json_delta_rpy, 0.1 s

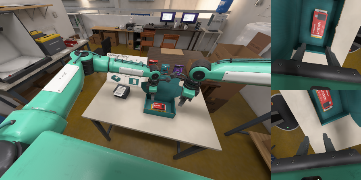R 498 -164 256, -1 0 -100, 98 -22 -1, 40. L 586 -7 159, 0 -12 -99, -100 -4 0, 56. Base. Camera 134 18 679, 67 16 -73, 24 -97 0

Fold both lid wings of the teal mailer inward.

{"right": {"position": {"x": 19.6, "y": 17.2, "z": 8.9}, "rotation": {"roll": 0.0, "pitch": -0.2, "yaw": 1.1}, "grip": 0.39}, "left": {"position": {"x": 5.9, "y": 20.8, "z": 15.0}, "rotation": {"roll": -3.0, "pitch": -0.4, "yaw": 0.3}, "grip": 0.46}}
